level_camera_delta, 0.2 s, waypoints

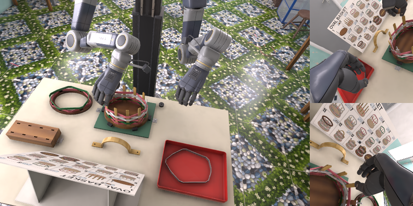R -139 649 535, -22 97 3, -38 -6 -92, 17, tips 15 31 124, 21 63 125, 4 63 125, -13 64 121, -27 66 109. L 153 596 524, 0 100 0, 64 0 77, 18, tips 15 -31 124, 21 -63 125, 4 -63 125, -13 -64 122, -28 -65 110. Base. Camera 813, 6 77 63, 100 -7 0

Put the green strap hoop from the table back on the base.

R493491502501499500501t500500500i500500500m500500500r500500500l500500500 L500500500500500500499t500500500r500500500l500500500 B500500500
